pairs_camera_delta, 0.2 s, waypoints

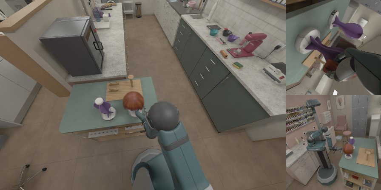R -2 100 795, 24 -64 73, -97 -22 13, 13, tips 16 33 123, 21 62 125, 4 61 125. Base. Head 63 57. Camera 891, 0 -54 -84

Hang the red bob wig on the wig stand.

position x=+0 y=+0 z=+0 rotation rx=+0.0 ry=-0.1 rz=-0.1 grip=-5 thumb thumb_x=-1 thumb_y=+1 thumb_z=+1 index index_x=+0 index_y=-5 index_z=+1 middle middle_x=+0 middle_y=-4 middle_z=+0 | base forward=+0 left=+0 turn_left=+0.0
